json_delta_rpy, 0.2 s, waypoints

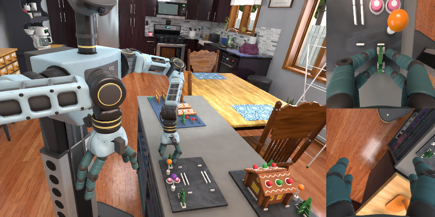R 332 -291 290, 0 0 -100, 36 93 0, 112, tips 19 -66 131, 19 66 131, -19 66 131, -19 -66 131. L 371 120 41, 17 -21 -96, -85 -52 -4, 16, tips 19 16 131, 19 -16 132, -19 -16 131, -19 16 131. Base. Camera 557 -601 653, -29 86 -43, 93 35 8

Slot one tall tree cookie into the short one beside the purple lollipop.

{"right": {"position": {"x": 0.0, "y": -0.1, "z": -0.1}, "index": {"index_x": 0.0, "index_y": -0.1, "index_z": 0.0}, "middle": {"middle_x": 0.0, "middle_y": -0.1, "middle_z": 0.0}, "ring": {"ring_x": 0.0, "ring_y": 0.1, "ring_z": 0.0}}, "left": {"position": {"x": -1.1, "y": 0.3, "z": 22.6}, "thumb": {"thumb_x": 0.0, "thumb_y": 0.1, "thumb_z": 0.0}, "index": {"index_x": 0.0, "index_y": -0.2, "index_z": 0.0}, "middle": {"middle_x": 0.0, "middle_y": -0.2, "middle_z": 0.0}, "ring": {"ring_x": 0.0, "ring_y": 0.4, "ring_z": 0.0}}, "base": {"forward": -0.1, "left": 0.0, "turn_left": 0.0}}
